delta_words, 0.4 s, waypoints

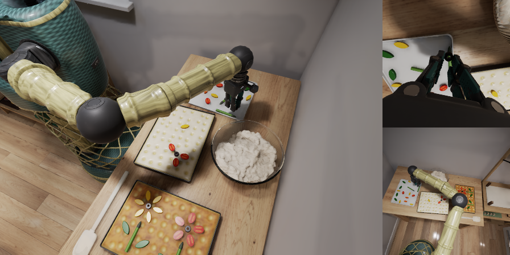R 149 725 605, 1 100 0, -74 1 -67, 19. Camera 802, -3 83 56, 100 4 0

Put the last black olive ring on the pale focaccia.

R left 51 up 4 near 19 cw 28 close 2
